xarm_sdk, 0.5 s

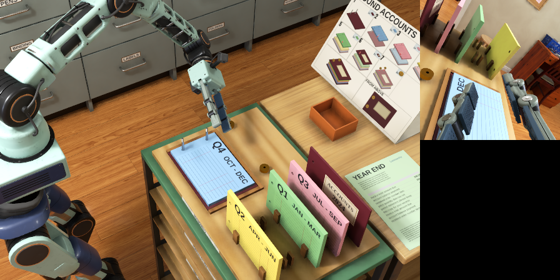R 527 -134 148, -26 -94 -24, -65 -1 76, 40. Base. Camera -63 -1075 1285, 34 58 -74, 86 -51 0
arm.set_servo_cartesian([526.8, -133.8, 147.6, 107.5, -37.6, -26.4])
arm.set_gripper_position(245)
base.move(0.0, 0.0, 0.0)

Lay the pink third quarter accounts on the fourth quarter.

arm.set_servo_cartesian([565.3, -219.9, 148.4, 123.2, -55.7, -37.9])
base.move(-0.1, 0.0, 0.0)
